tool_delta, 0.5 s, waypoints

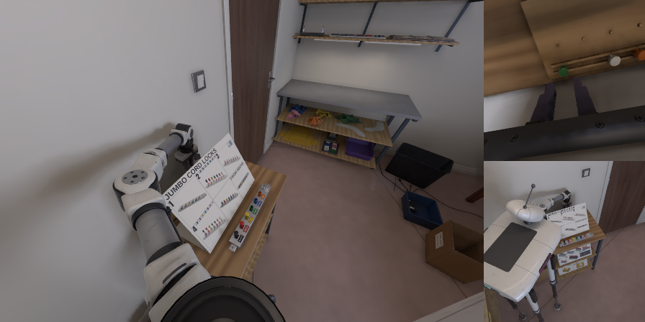R -282 596 631, -14 99 8, -47 0 -88, 28. Base. Camera 682, 0 66 75, 100 0 0

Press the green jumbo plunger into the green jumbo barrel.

R503500524500499500500 B500500500
